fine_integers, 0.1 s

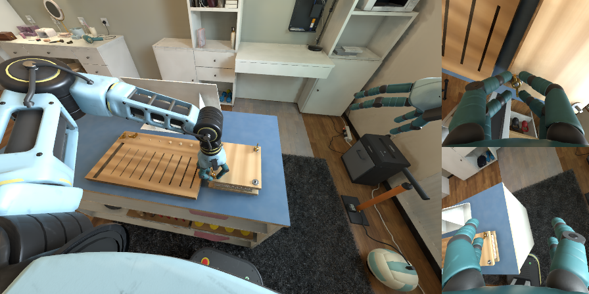R 554 -284 1092, 51 27 -82, -7 -93 -35, 112, tips 19 -66 131, 19 66 131, -19 66 131, -19 -66 131. L 374 126 876, -1 0 -100, 54 -84 0, 10, tips 19 13 130, 19 -13 130, -19 -13 130, -19 14 130. Base. Head 17 50. Camera 127 22 1331, 62 19 -76, 29 -96 0
55393,-28383,109154,-27051,2248,-7261,11170,1859,-6602,13088,1857,6569,13092,-1857,6551,13094,-1857,-6555,13094,37375,12595,87550,30156,8771,-94,969,1859,1279,13030,1857,-1310,13029,-1857,-1332,12996,-1857,1354,13035,0,0,0,2947,8665

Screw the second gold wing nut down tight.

55396,-28364,109167,-27052,2245,-7270,11170,1858,-6533,13139,1857,6554,13137,-1857,6538,13139,-1857,-6539,13140,37448,12628,87260,30136,8843,-81,396,1859,946,13102,1857,-991,13092,-1857,-1167,13067,-1857,1303,13115,-1,-1,1,2945,8665
